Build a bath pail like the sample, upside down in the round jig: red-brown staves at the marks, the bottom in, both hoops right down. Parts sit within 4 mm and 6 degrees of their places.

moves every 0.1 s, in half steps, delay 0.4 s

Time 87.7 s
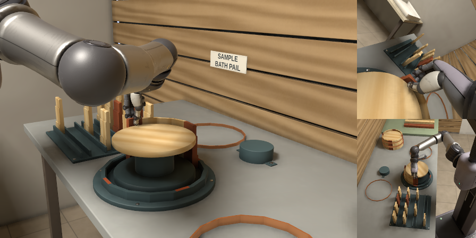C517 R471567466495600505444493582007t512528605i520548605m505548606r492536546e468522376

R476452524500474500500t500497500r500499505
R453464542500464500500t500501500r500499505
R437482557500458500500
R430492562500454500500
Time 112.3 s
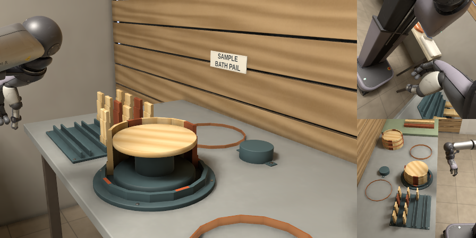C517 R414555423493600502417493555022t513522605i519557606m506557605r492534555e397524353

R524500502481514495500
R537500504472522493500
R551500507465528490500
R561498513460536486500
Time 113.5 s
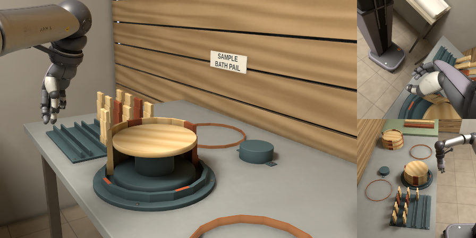C517 R438553429503589454457543580022t513522605i519557606m506557605r492534555e418508366

R556484660503566448500e553474635
R538486676516564451500e541480641
R519488687526560454500e529488643
R499488694535556459500e517498642
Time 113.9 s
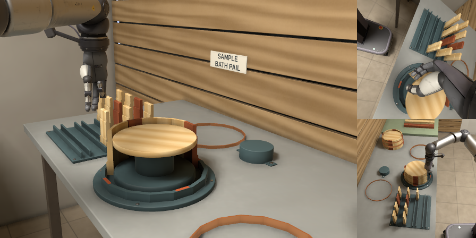C517 R453549449504580441506559580022t513522605i519557606m506557605r492534555e430500386

R480490694542550467500e506506640
R463492691547544473500e493506633
R450494681550540479500e484510626
R439494666550536486500e477514615
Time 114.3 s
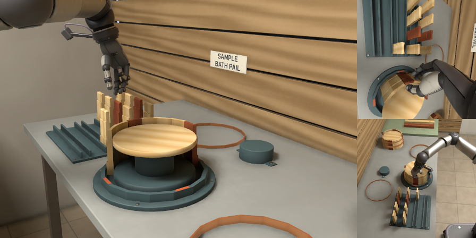C517 R458548480506586449550542576022t513522605i519557606m506557605r492534555e436497411

R431494650547530492500e473518601
R431494631545524495500e472524590
R434496611540520498500
R440496591533516501500
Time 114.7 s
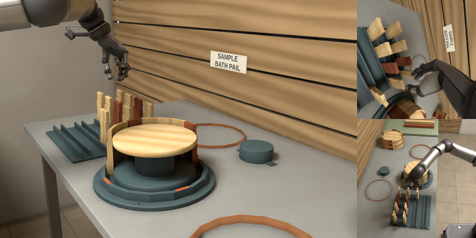C517 R451547513508596473573513567022t513522605i519557606m506557605r492534555e434499434

R451496568527512501500
R462496547519510502500e483512530
R477496525512506502500
hold
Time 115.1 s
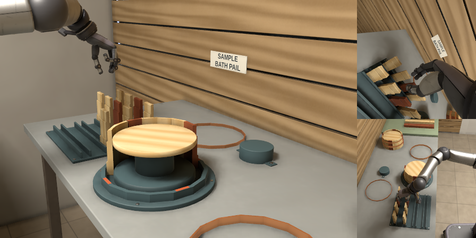C517 R440547535507600495581497558022t513522605i519557606m506557605r492534555e428502448

hold
hold
hold
hold
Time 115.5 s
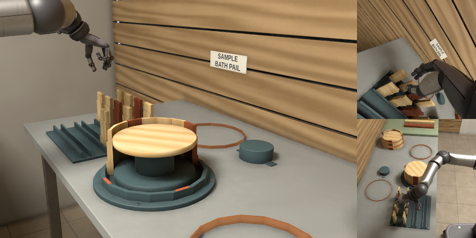C517 R435546542506600504584493554022t513522605i519557606m506557605r492534555e426503452

hold
R497498497
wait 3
R497520500t500502500i500498500
R497542500t500506498i500496499m500498499r500500499
R497568500t500502500i500498500m500499500r500500501
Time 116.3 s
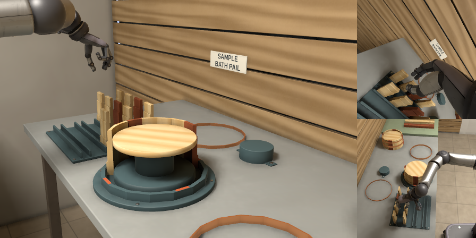C517 R435546541506600504584493554022t513522605i519557606m506557605r492534555e426503452

R498582499t500499500
R498582499i500501500r500500501
R498568499e499538502
R496550499
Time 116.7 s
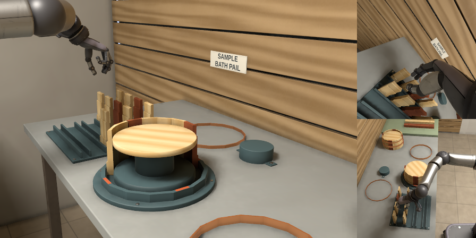C517 R435552541506600504584493554017t513526604i519554605m506556604r492534555e426506452

R496532499
R497516500
hold
hold
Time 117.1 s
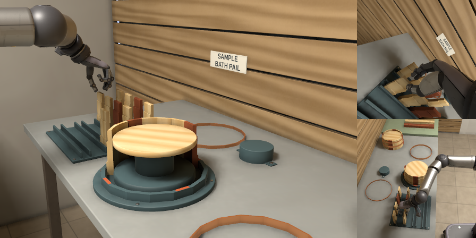C517 R435565541506600504584493554020t513523604i519555605m506556605r492534556e426512452

hold
R497502500t500504500i500497500m500496500
R496506502t500505500i500496500
R496506502m500496500
